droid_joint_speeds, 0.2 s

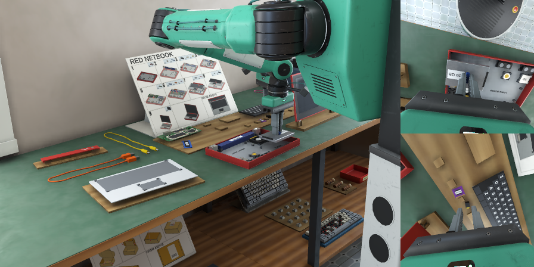R joints 84 17 -106 71 -90 71 -37, 681 -75 58, 1 -1 -100, 100 4 1, 22. L joints 88 21 -115 116 76 -69 -59, 424 39 55, 0 1 -100, -39 92 1, 7. Torso joints 673. Base. Camera -861 807 582, 88 -34 -34, -37 -93 -3

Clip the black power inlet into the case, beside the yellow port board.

[0.00, 0.00, 0.00, 0.00, 0.00, 0.00, 0.00, 0.80, -0.03, -0.03, -0.02, 0.13, -0.09, -0.03, 0.18, 1.00, 0.000, 0.000, 0.000, 0.00]
